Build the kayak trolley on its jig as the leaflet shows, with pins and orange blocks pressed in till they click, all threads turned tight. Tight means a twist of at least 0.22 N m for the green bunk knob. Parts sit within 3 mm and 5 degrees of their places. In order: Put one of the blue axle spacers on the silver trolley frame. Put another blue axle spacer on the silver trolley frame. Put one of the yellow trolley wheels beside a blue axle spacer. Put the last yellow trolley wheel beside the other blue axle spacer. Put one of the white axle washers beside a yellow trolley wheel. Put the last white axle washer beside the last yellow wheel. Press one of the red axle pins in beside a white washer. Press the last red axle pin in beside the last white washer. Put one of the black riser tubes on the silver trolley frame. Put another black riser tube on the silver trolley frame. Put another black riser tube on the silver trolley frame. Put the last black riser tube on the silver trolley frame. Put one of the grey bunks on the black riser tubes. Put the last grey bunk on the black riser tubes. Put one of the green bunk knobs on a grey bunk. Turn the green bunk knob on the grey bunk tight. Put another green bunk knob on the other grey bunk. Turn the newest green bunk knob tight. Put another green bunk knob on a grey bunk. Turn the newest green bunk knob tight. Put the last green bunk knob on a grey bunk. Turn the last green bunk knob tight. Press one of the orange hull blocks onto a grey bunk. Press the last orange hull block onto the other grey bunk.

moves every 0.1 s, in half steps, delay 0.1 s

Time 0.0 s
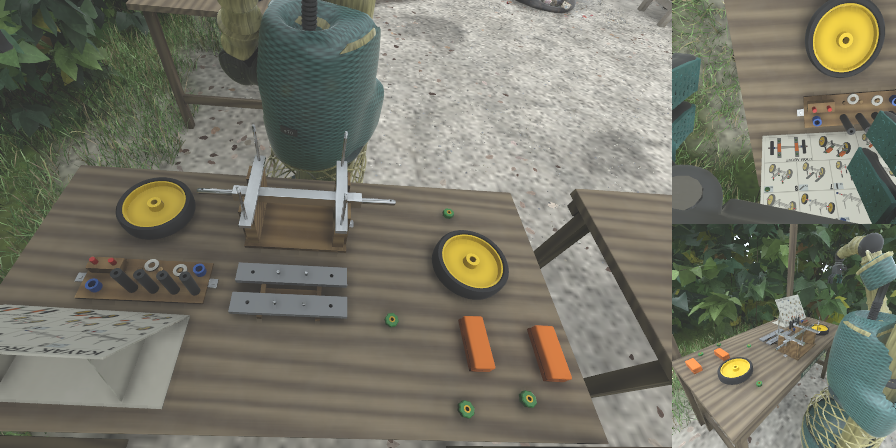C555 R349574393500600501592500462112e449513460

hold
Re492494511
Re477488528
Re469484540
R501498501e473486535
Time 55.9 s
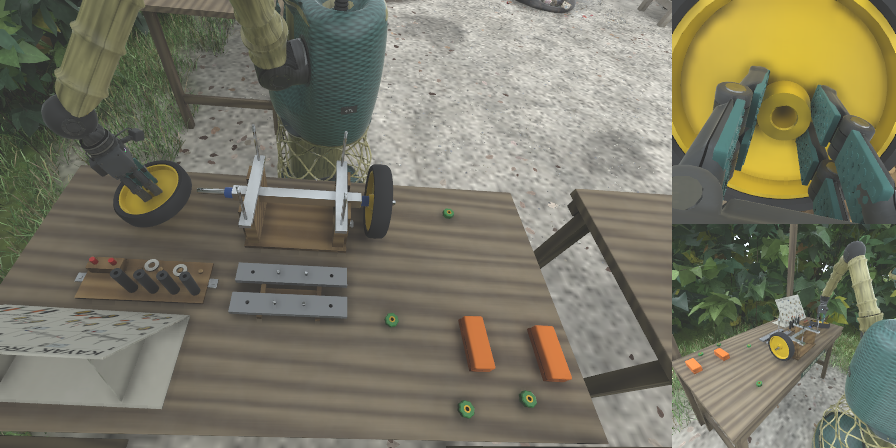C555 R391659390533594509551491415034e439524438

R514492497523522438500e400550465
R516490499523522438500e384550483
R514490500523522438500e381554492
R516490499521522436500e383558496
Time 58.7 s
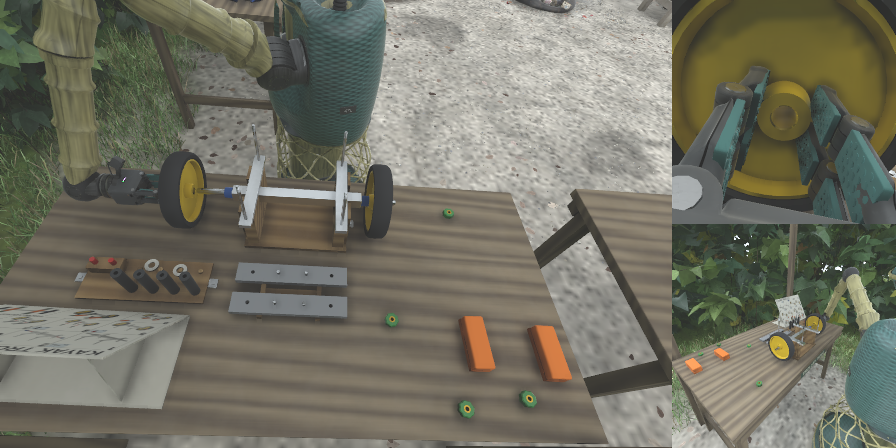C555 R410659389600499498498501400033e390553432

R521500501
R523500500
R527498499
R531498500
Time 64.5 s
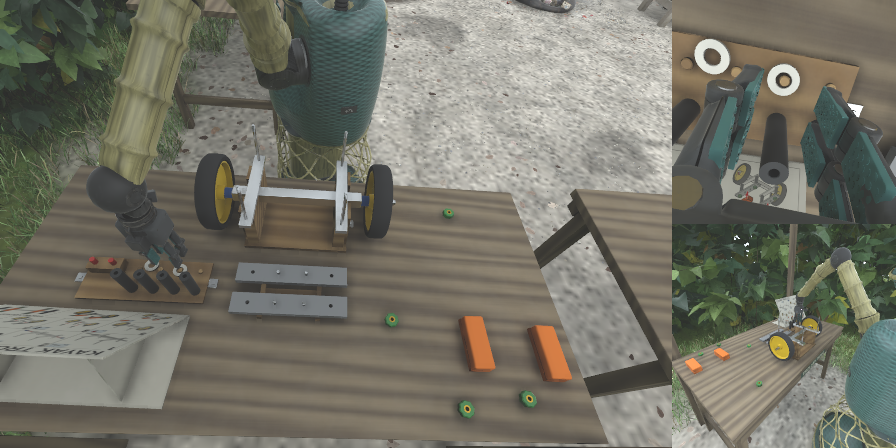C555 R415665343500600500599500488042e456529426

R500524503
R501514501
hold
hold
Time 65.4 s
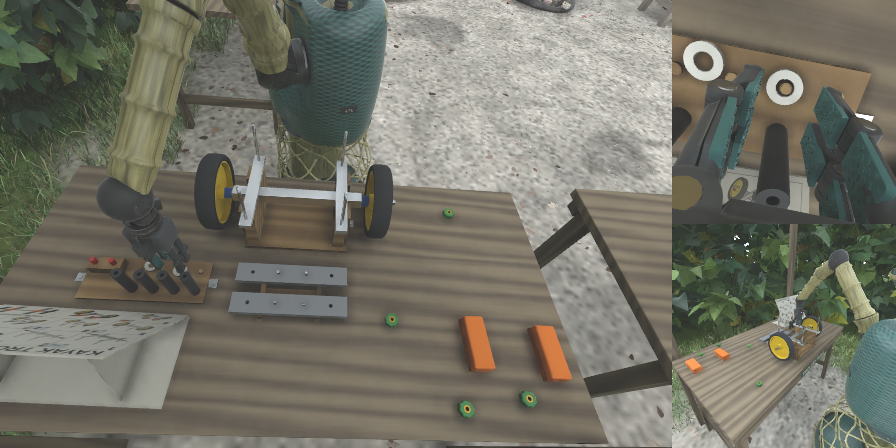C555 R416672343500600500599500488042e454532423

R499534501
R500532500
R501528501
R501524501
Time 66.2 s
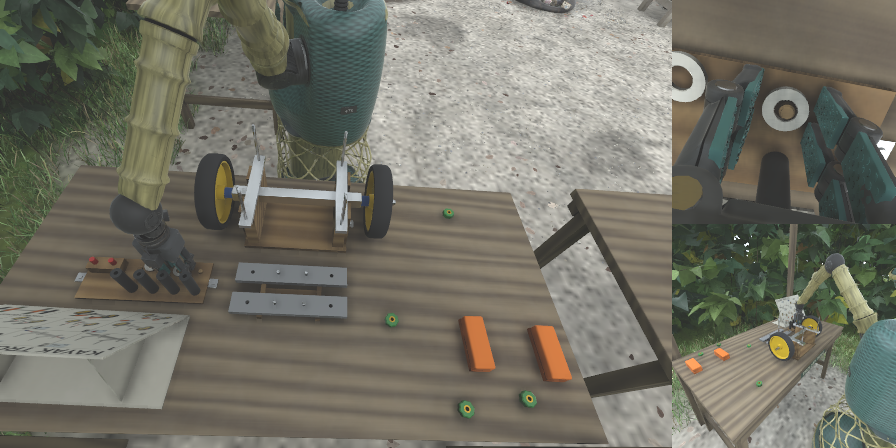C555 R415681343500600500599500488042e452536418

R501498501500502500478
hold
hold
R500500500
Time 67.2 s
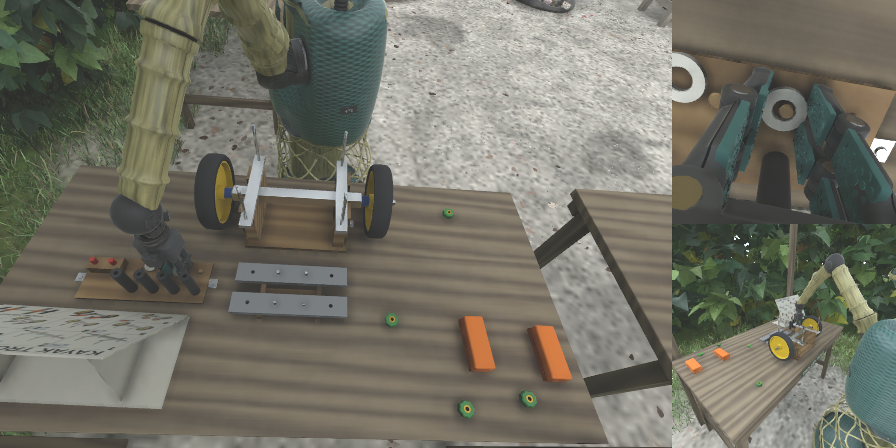C555 R415680343500600500599500487029e453535419

R501450501
R500438500
R500430500
R501428501e521474533
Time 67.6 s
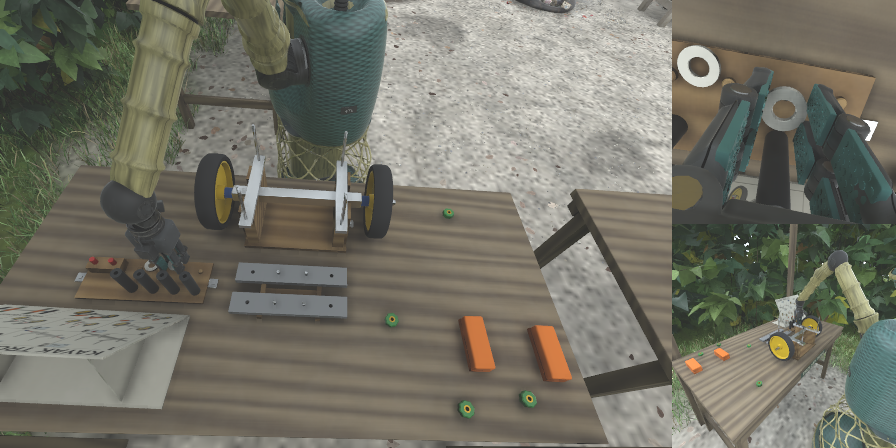C555 R415666343500600500599500487029e455530426

R503426500
R503428500
R500434500
R500452500
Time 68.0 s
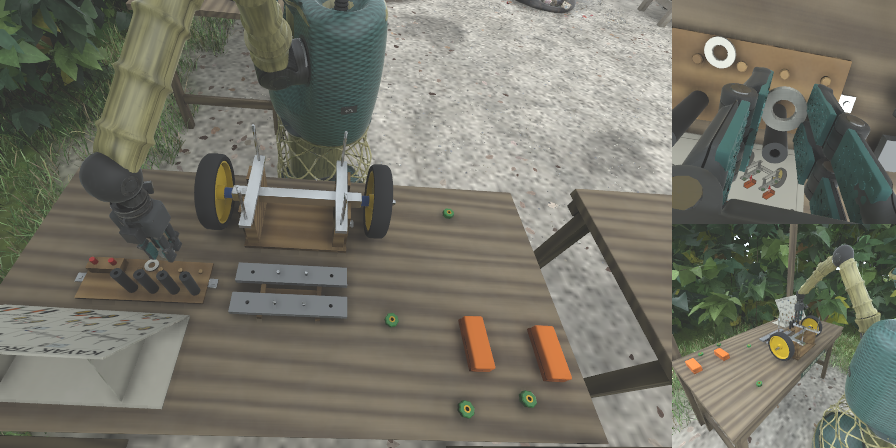C555 R415651343500600500599500487029e459525433

R500470500
R500486500
hold
hold
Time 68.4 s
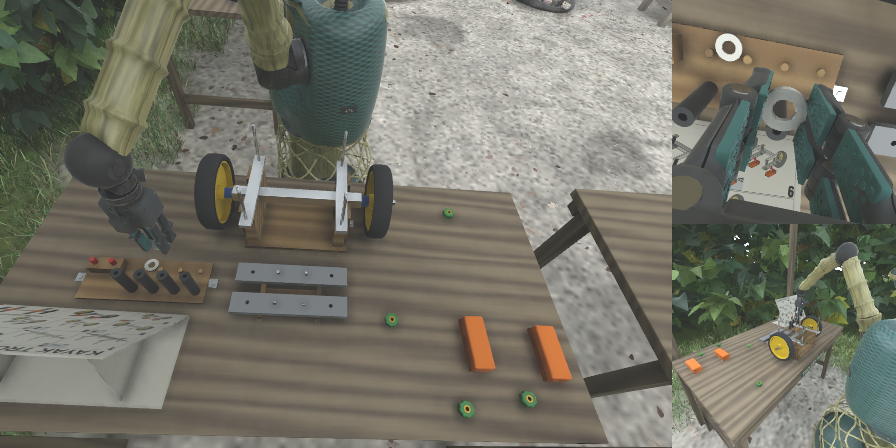C555 R415647343500600500599500487029e459523434

hold
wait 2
B500500505
B500500515
B500500526
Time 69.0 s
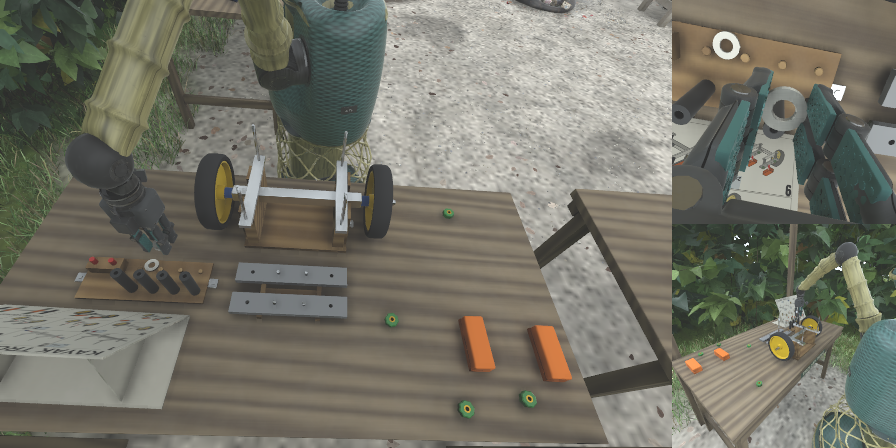C555 R419647341500600500599500489029e461523433

R506498500500498503500 B500500536
R506498500 B500500546
B500500554
R503500500 B500500562
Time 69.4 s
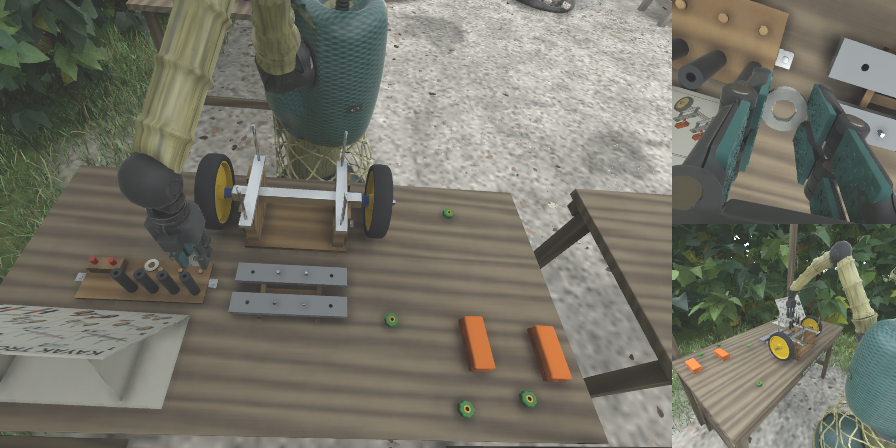C555 R447647331499600500600501503029e476523428

R503500500 B500500568
B500500573
R503498500 B500500577
B500500579
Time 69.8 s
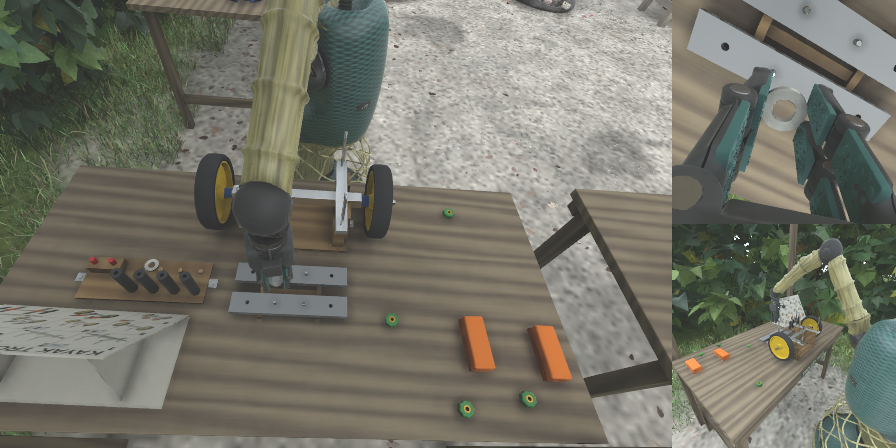C555 R494647322499600500597501525029e501524423

B500500579
B500500578
B500500577
B500500572
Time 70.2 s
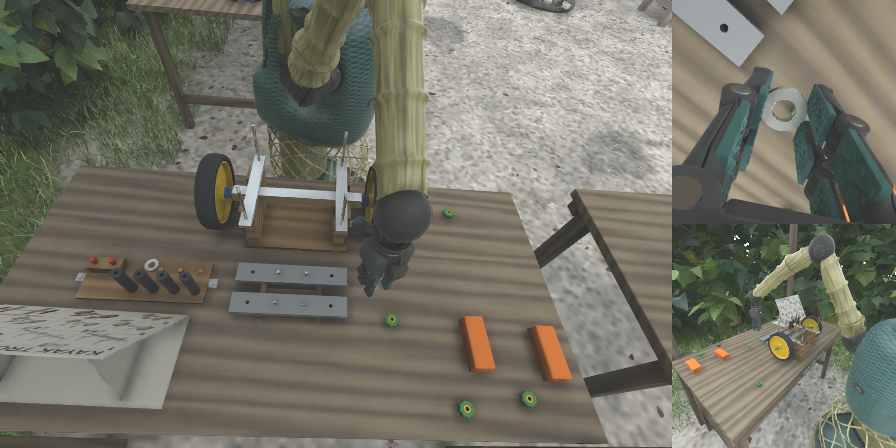C555 R545647324499600500588501547029e529524424

B500500567
B500500560
B500500553
R497498500 B500500544
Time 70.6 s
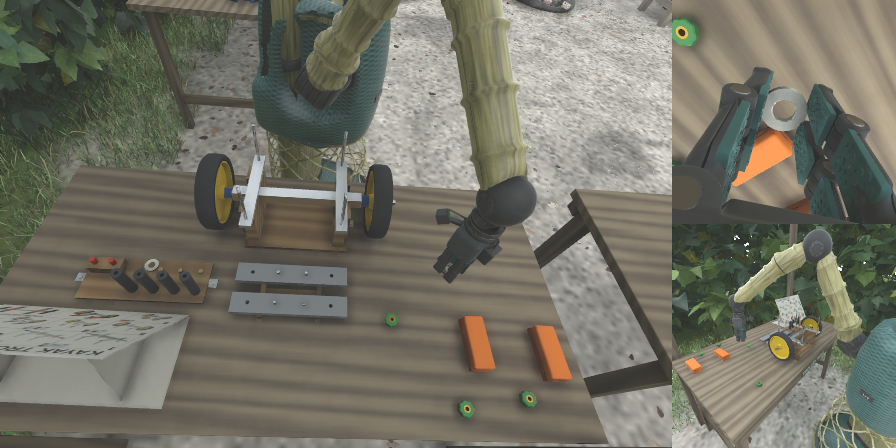C555 R584647335499600499578501563029e549524430

R497498500501500499500 B500500534
R497500500 B500500524
R497500500 B500500513
R496500499
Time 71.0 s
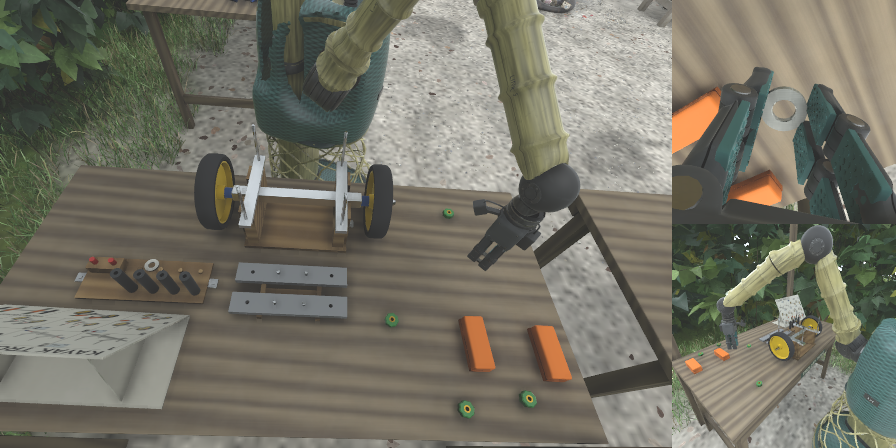C555 R600647341499600500573501568029e557524433

hold
hold
hold
hold
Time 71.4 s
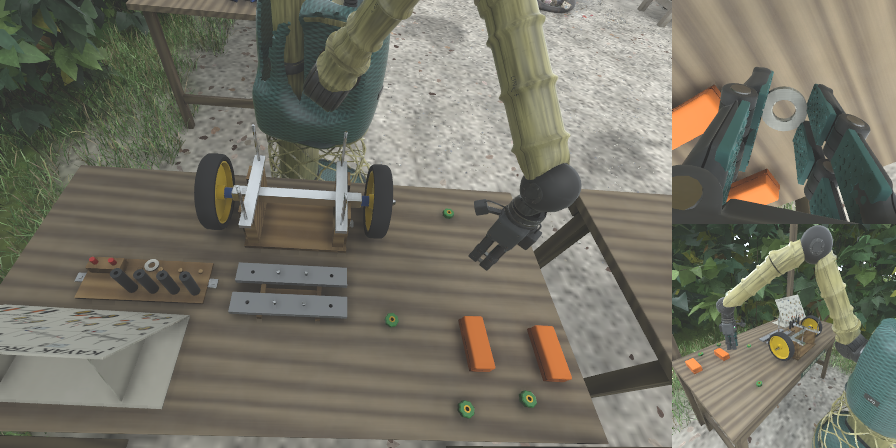C555 R599647341499600500573500568029e557523433

R496500507503498506500
R489504517507494516500
R482510533513488530500
R475512545517482542500
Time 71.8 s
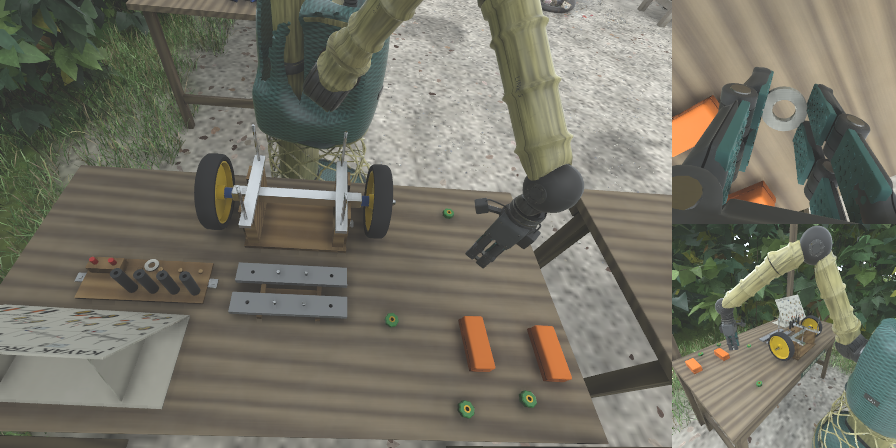C555 R596648346484598507568506573029e562525434

R469516554521478552500
R465518561524476558500
R462520564527474561500
R462518564527474561500
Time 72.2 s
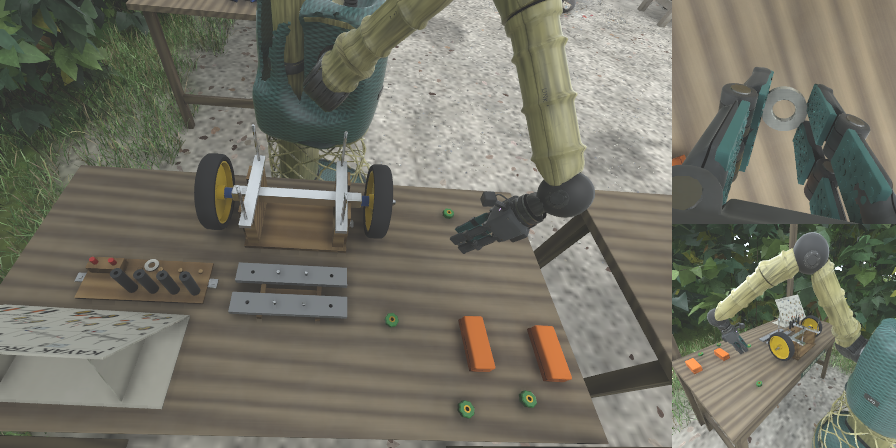C555 R589652357448584516551515585029e580534439

R463516562526476562500
R463516562526476562500e591568537
R463518562526474562500
R463516562526474562500
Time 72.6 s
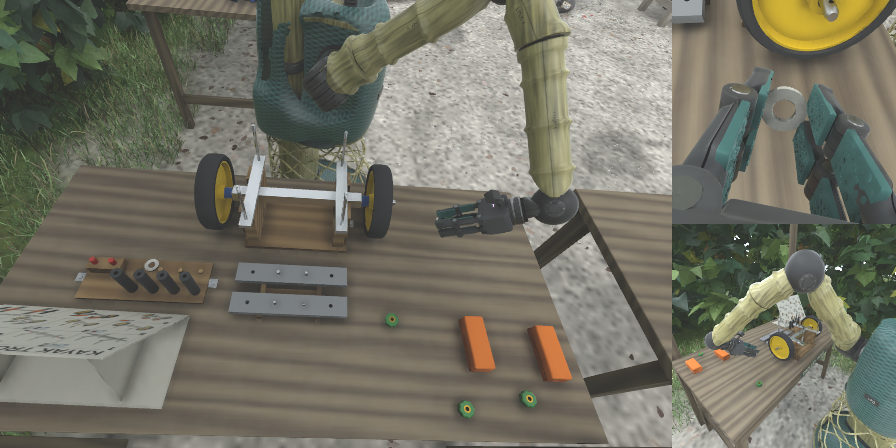C555 R581656372411544515523514596029e598548446

R463514557523478557500
R463512551521480549500
R465510541518482541500
R466508534514486534500
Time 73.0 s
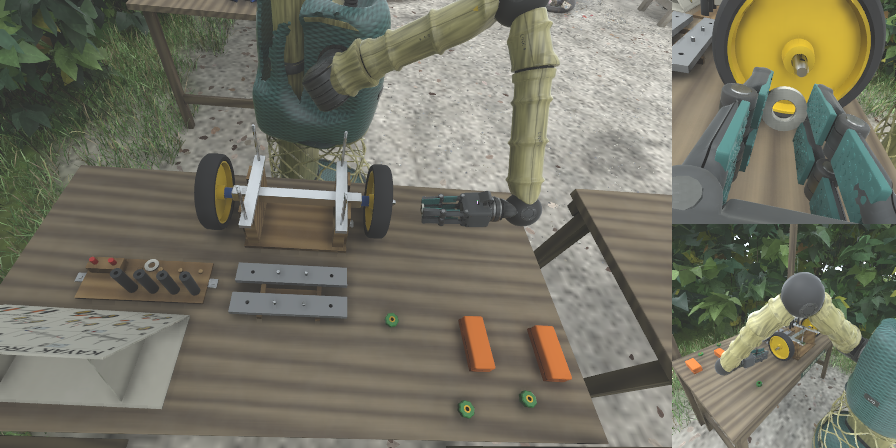C555 R574658381401513506507505600029e610560454

R465506524510492524500
R465504516506496514500
R467502507503498506500
R472500503
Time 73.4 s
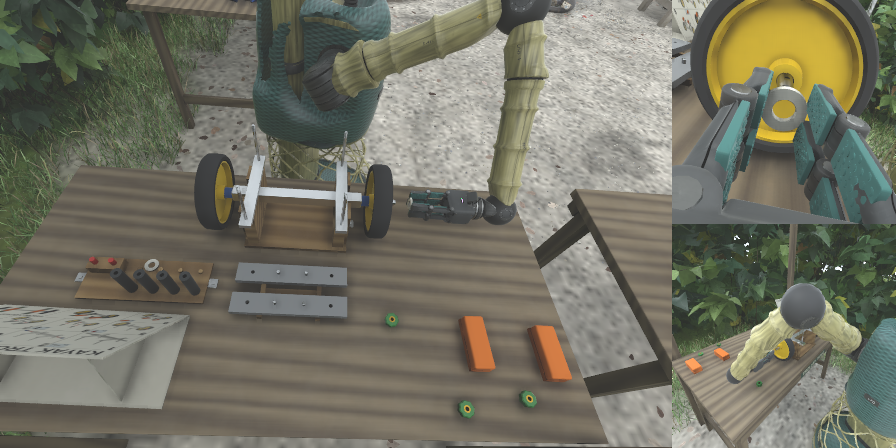C555 R566659385400500502502500600029e613563456

R480500500
R489500500
R494498500
hold
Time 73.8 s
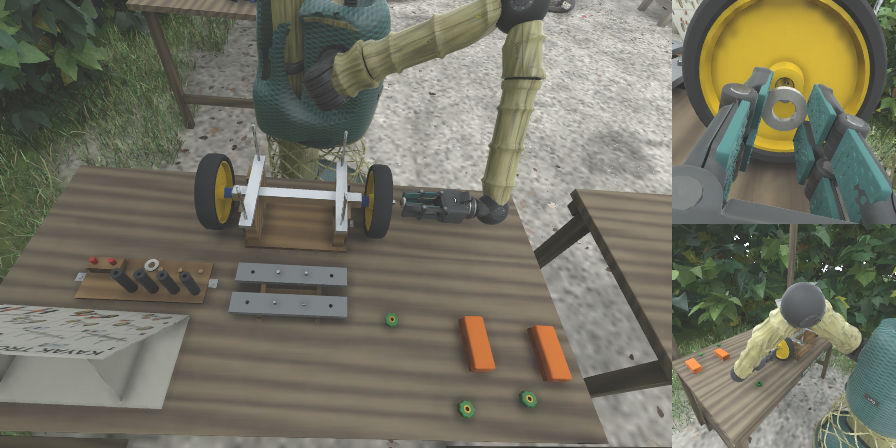C555 R563659385400500502502500600029e613562456

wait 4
R501500501
hold
hold
hold
R497500500
R493500501
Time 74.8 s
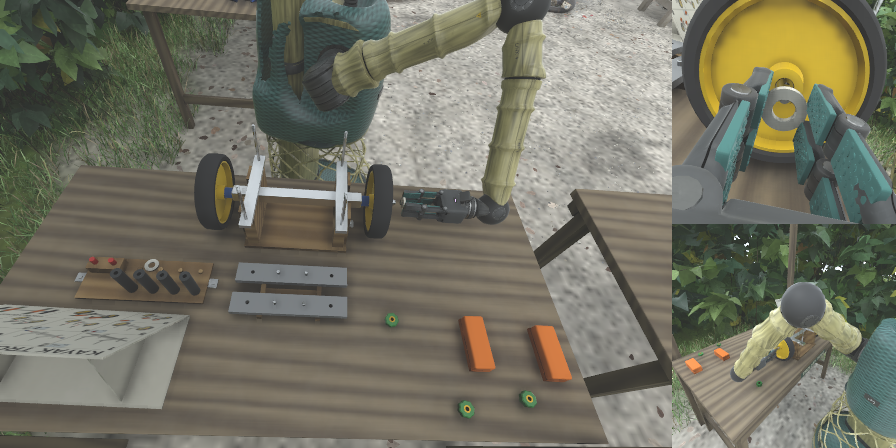C555 R564659385400500502502500600029e613562456

R489498503
R484498501500498500500
R482500501
R479500501
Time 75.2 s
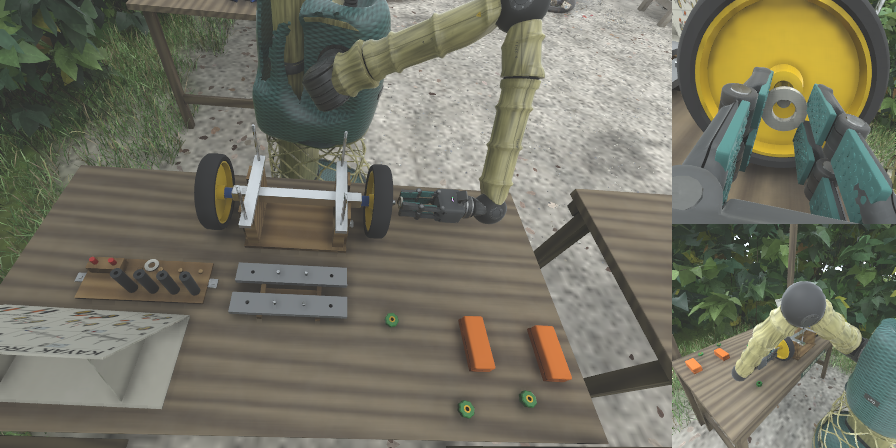C555 R561659385400500501501500600029e612562456

R479498501
R477498500
R477500500
R479500501
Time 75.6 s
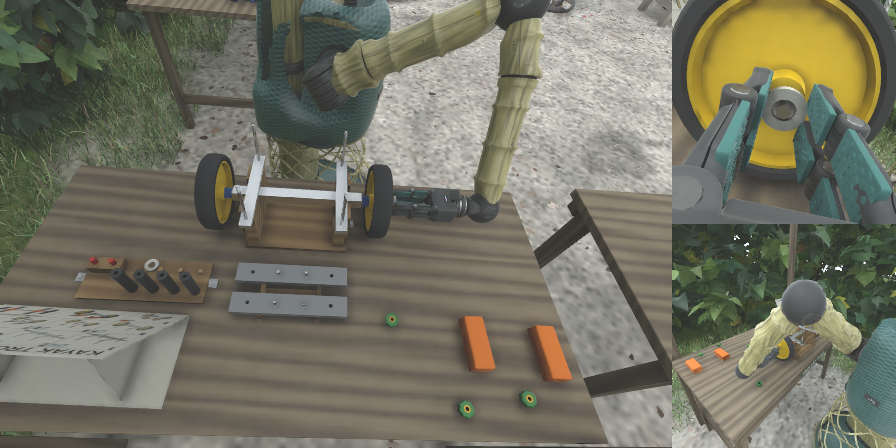C555 R556659385400500501501500600029e611561455

R483500500
R486500500
R489500500
R493498501
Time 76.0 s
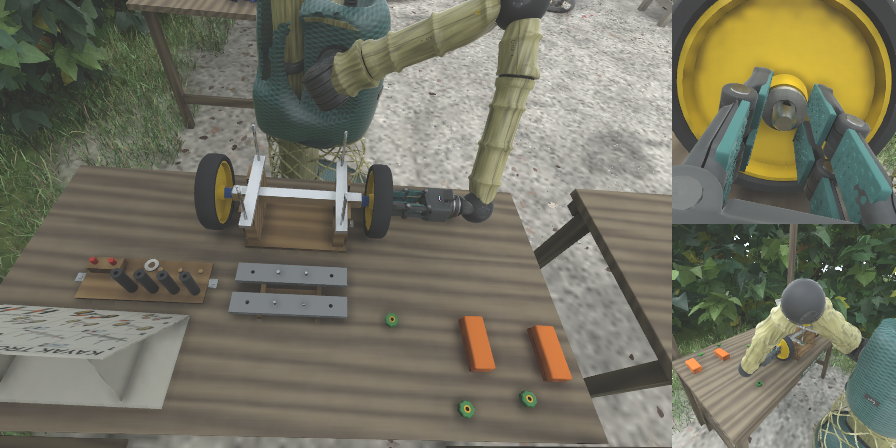C555 R552659385400500501501500600029e611561455

R496498501
hold
R497500500
hold
hold
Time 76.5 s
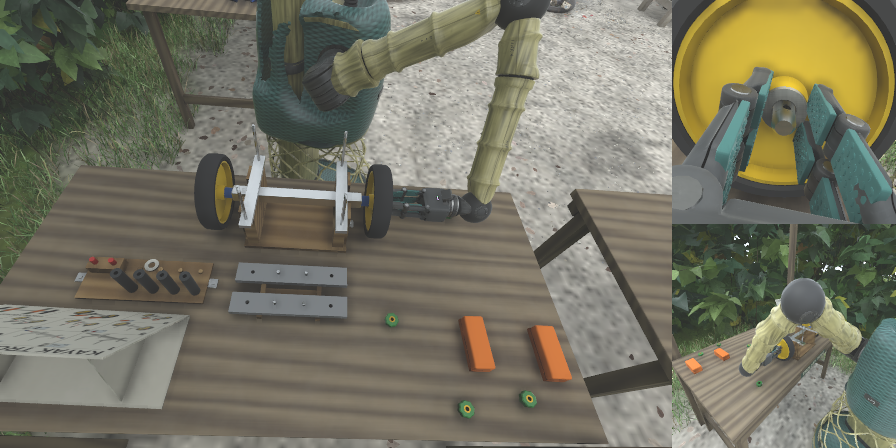C555 R552659385400500501501500600029e611561455

R497500500500500500512
hold
hold
hold
hold
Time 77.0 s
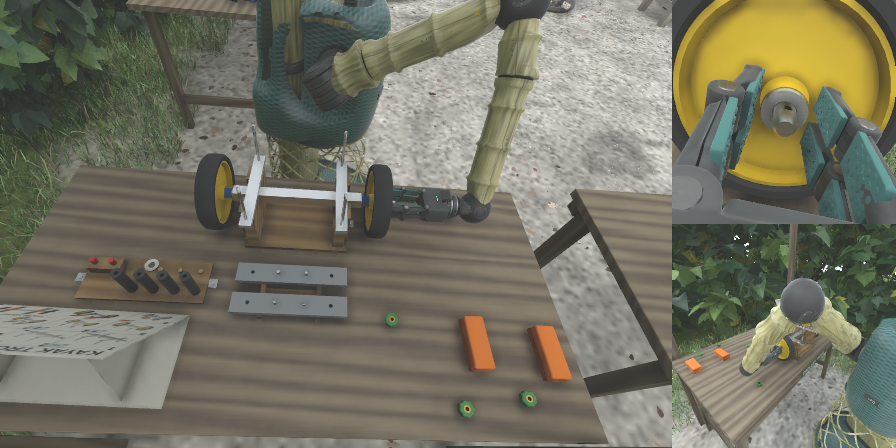C555 R551659385400500501501500600041e611561454

hold
R507498501
R513496501
R524494501
R535494499
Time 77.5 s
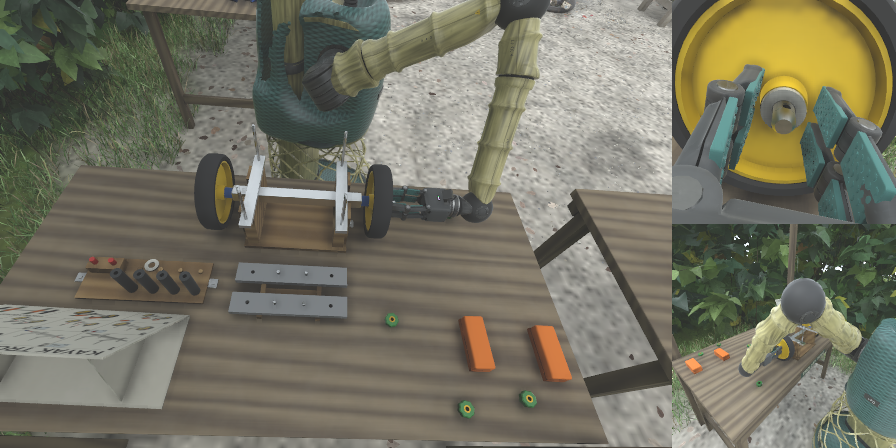C555 R553658385400500501501500600041e611560455

R549490496496504496500
R561488493489508492500
R574484486479512484500
R586484479470518479500
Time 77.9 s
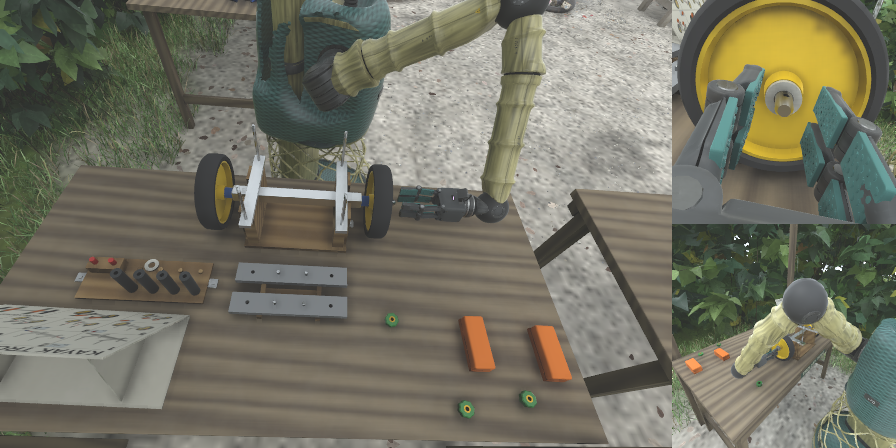C555 R565656384400505505505506600041e611560457

R598482470460524469500
R607480463452530463500
R615478459448532459500
R616478457446532458500
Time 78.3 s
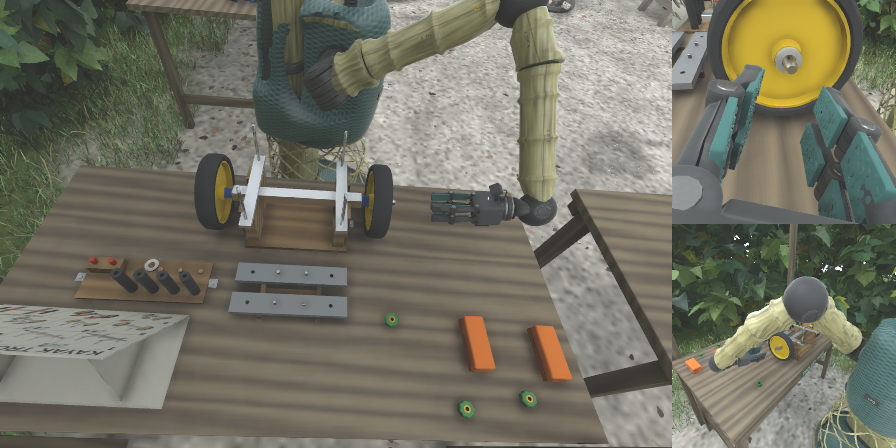C555 R587652377407531518529533590041e610559456

R617478456445534459500
R616476455443536458500
R616478455445534456500
R617478456445532456500
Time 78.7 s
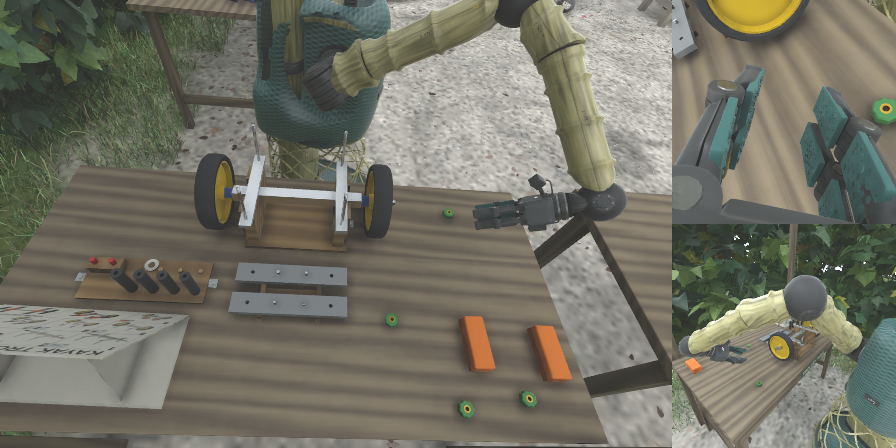C555 R613647366427565519561551560041e609558455

R609478459449530460500
R595480465456528465500
R568488474467520473500
R540492483479512484500e507506516
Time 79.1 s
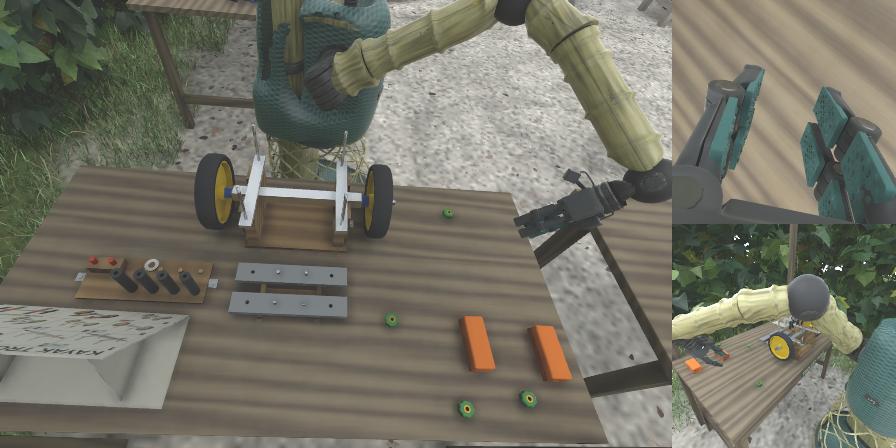C555 R634643358450586505584548527041e610558458

R518496490489506492500
hold
hold
hold
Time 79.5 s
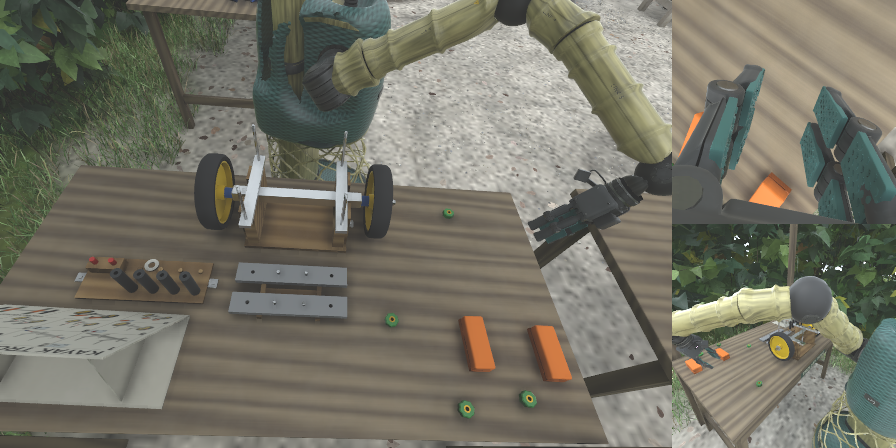C555 R638643356454589501587545520041e611559459

hold
B500500496
B500500488
B500500479
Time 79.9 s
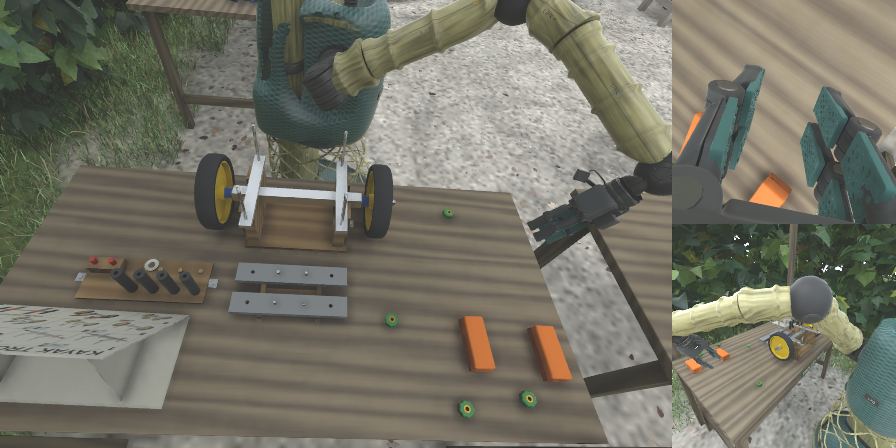C555 R637642355454589501587545519041e610559457

B500500470
R497500500 B500500461
B500500454
R496498499 B500500447
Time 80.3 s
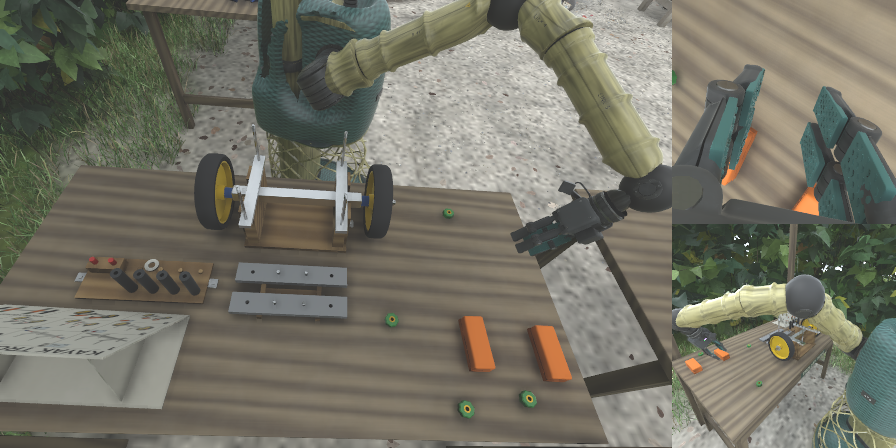C555 R617643343454589505589545511041e600559447

B500500440
B500500434
B500500430
B500500425
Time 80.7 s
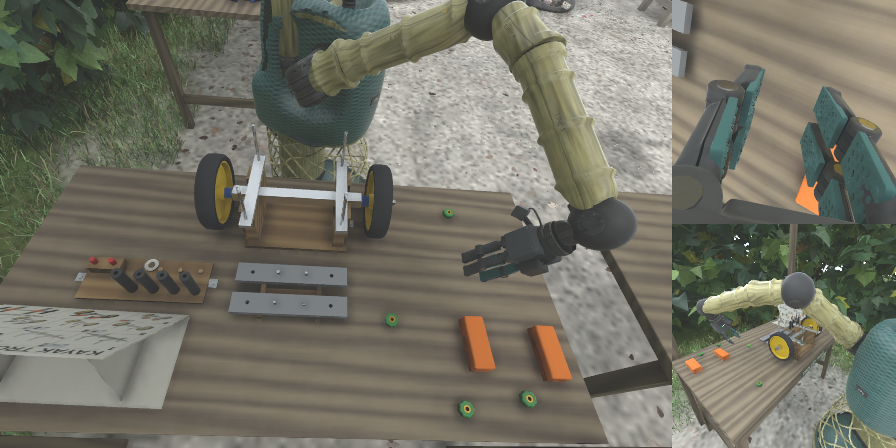C555 R573642324457589515589545491041e580559431

B500500422
R497500500 B500500420
B500500419
B500500419
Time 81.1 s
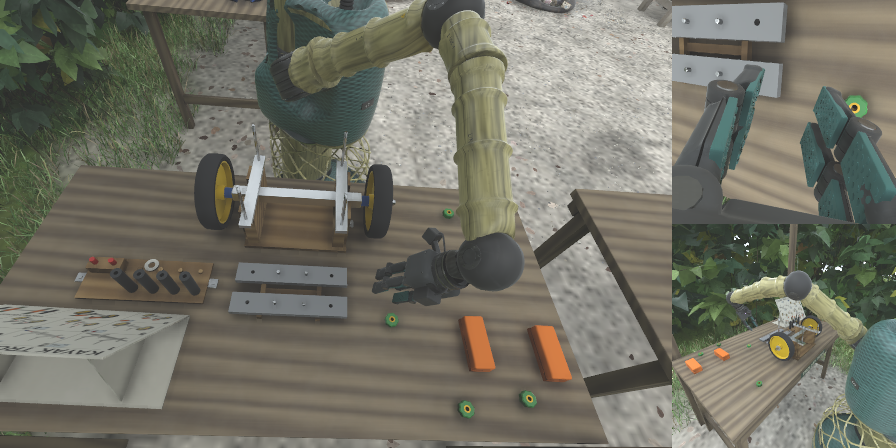C555 R526643316461589524585545473041e552559417

B500500419
B500500421
B500500423
B500500427
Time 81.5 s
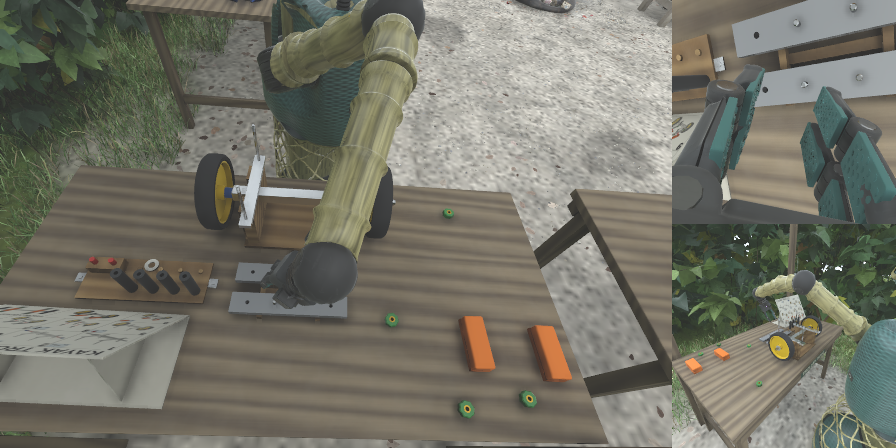C555 R472643318468589533576545453041e522559410

B500500432
B500500438
R503498500 B500500443
R503498500 B500500450
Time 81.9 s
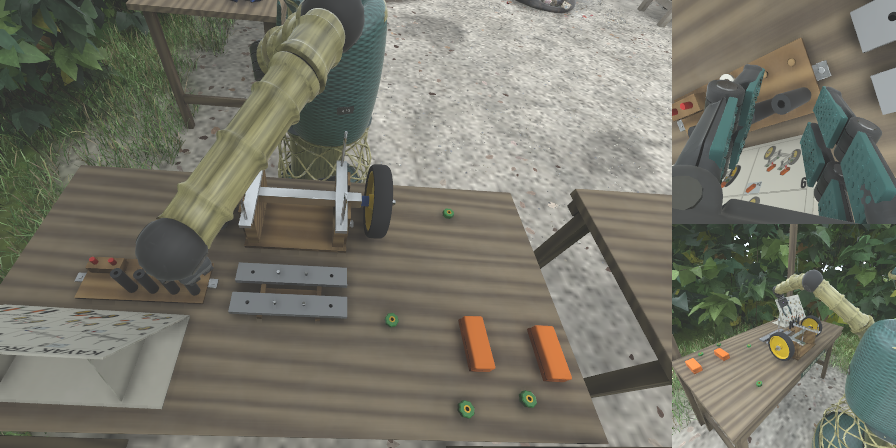C555 R429643330475589538565545439041e497559410

B500500458
R503498500 B500500466
R504498499 B500500474
B500500483
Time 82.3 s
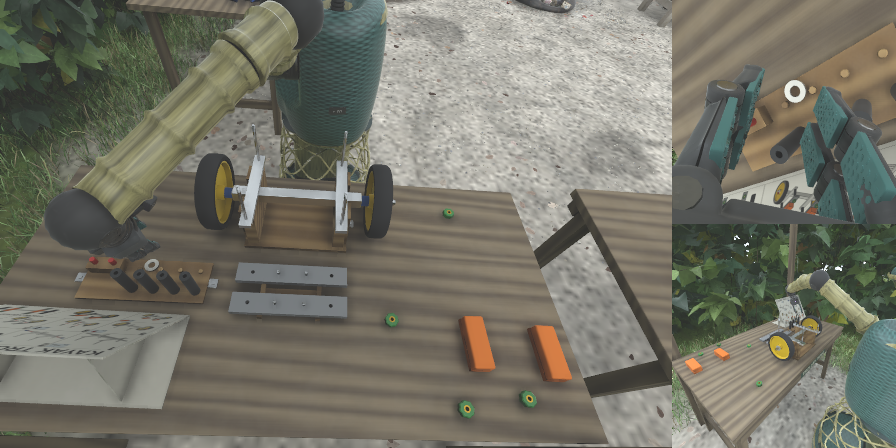C555 R403642342480589541557544431041e483559412

R504500499 B500500492
hold
hold
hold
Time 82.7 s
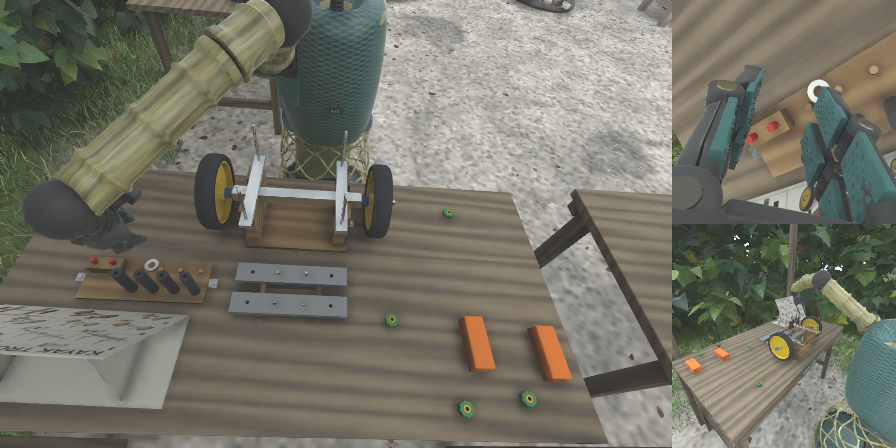C555 R401642344481589541556545430041e482559413

R499504501494506500500
R499512501487516499500
R494524503476530496500
R489534506466542494500
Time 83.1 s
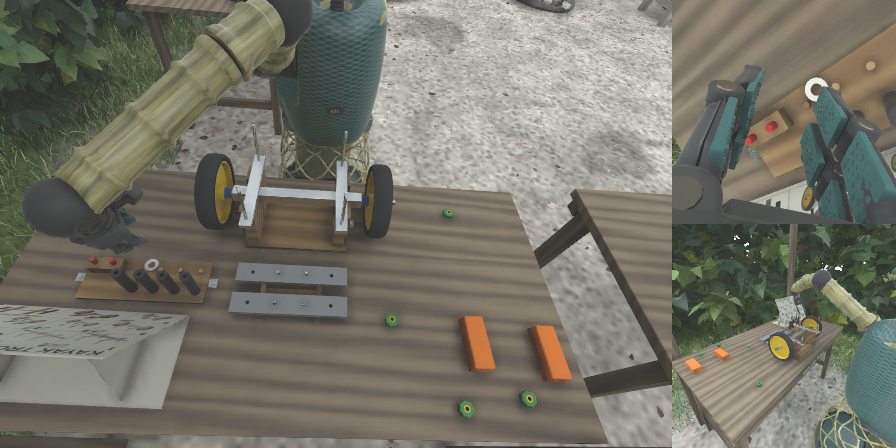C555 R400646344486593535547537420041e481557414

R489540506460548494500
R492544506460546494500
R493544504466540494500e496484513
R492544503473532496500
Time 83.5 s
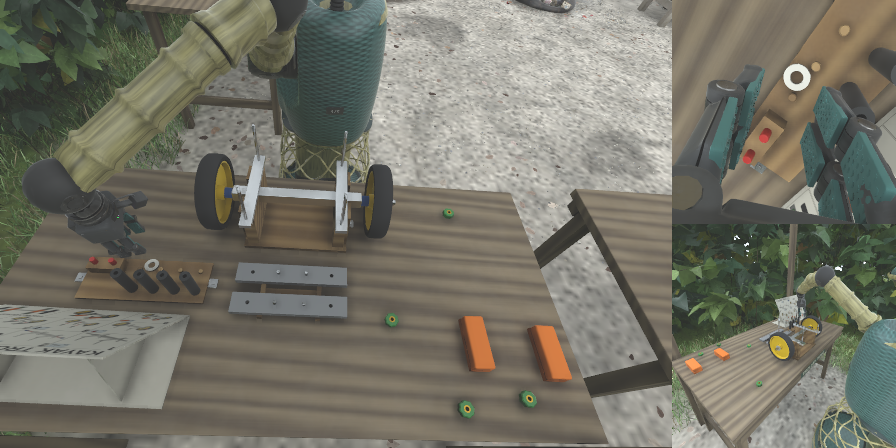C555 R398655345498599510517510402041e479552417

R494542503482522499500
R496540504487514499500
R497536503
R499532501499502499500
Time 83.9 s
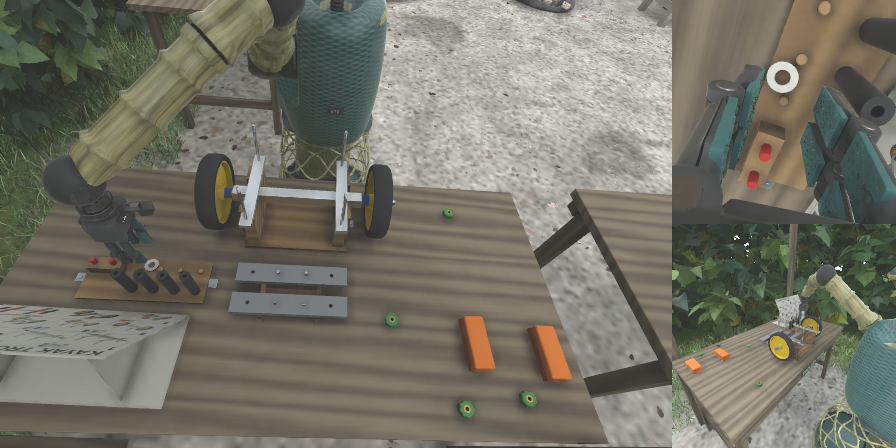C555 R397664346500600500506500400041e477552417

R501522499
R501512499
R501504501
R503502500
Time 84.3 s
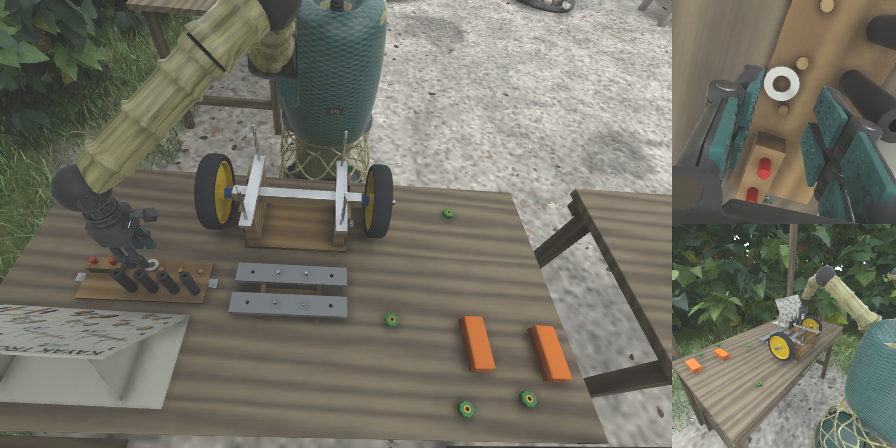C555 R397668345500600500505500400041e477553416

hold
hold
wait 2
R499498501
R497498503
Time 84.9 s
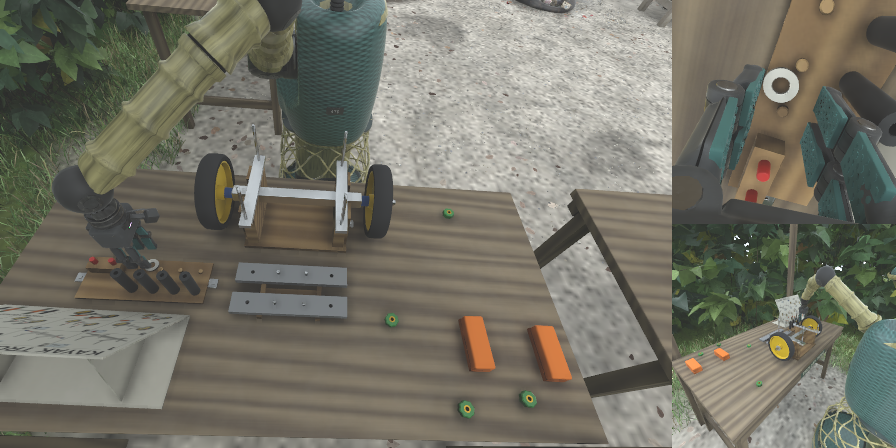C555 R397668345500600500505500400041e477553416

hold
hold
hold
R501504501
R501512501
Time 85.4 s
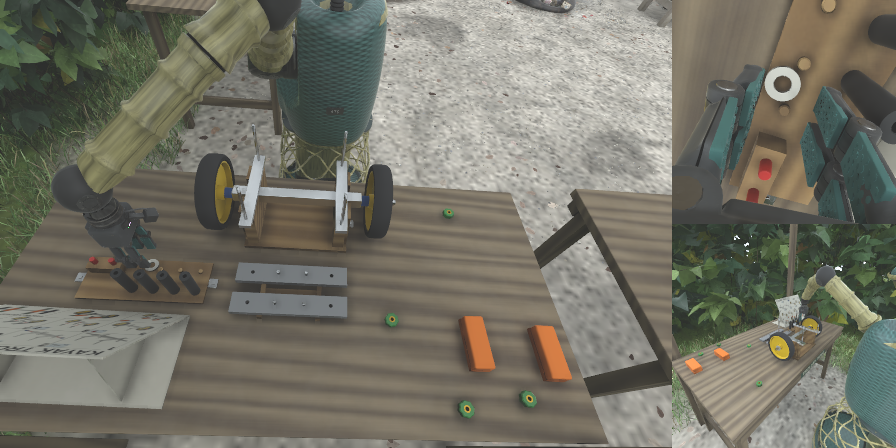C555 R397668346500600500505500400041e476553416

R501522501
R503532500e506518486
R503536500e506520486
R501534501501502501500e499516487
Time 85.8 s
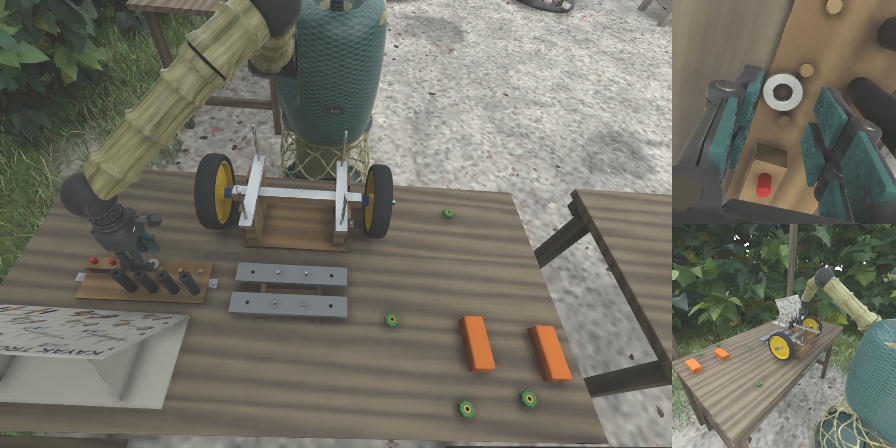C555 R397675346500600500505500400041e477556413

R500530503e496512490
R499524501e497510492
R500516500
R503508500
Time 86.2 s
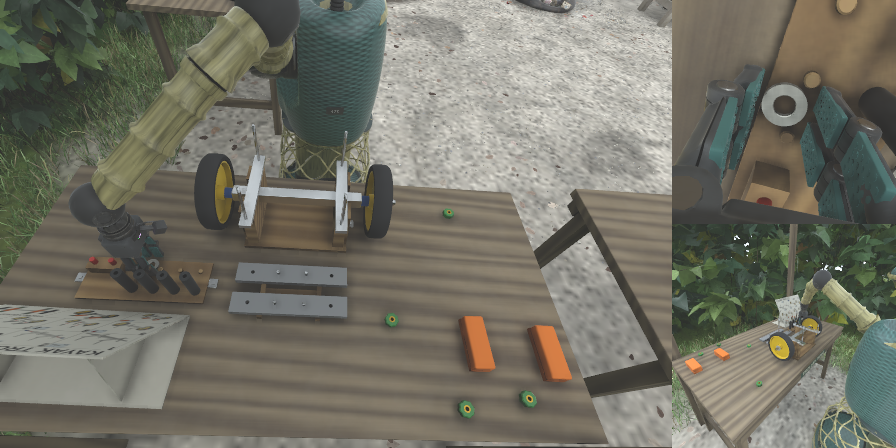C555 R397680346500600501504501400041e476559411

R503504500
hold
R500500500500498500478
hold
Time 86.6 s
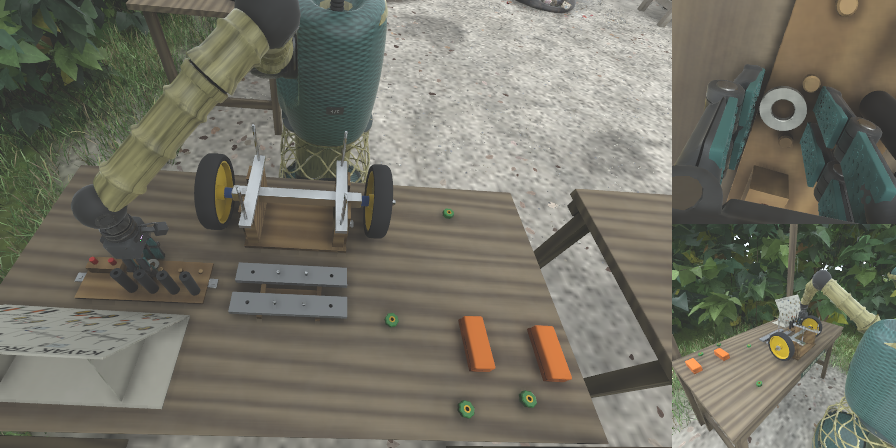C555 R397680345500600500505500400032e476559411

hold
R499500507
R499500507500500500500
hold
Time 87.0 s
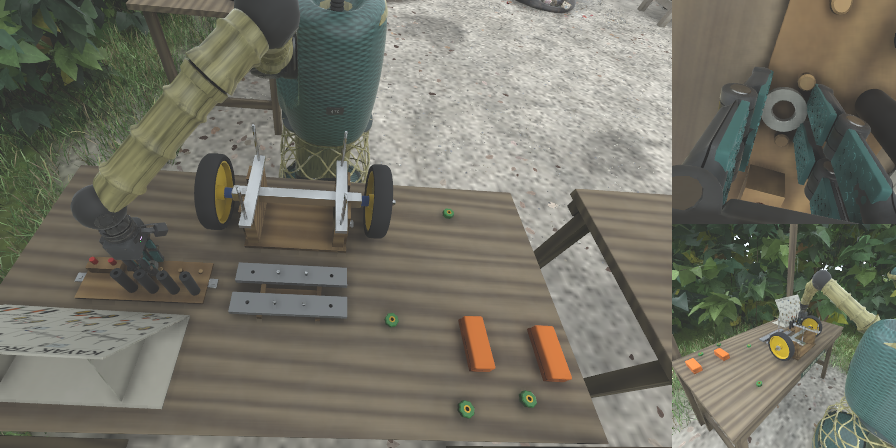C555 R397680345499600500503500400029e476559411

hold
R499492507
R499484507
R499466507
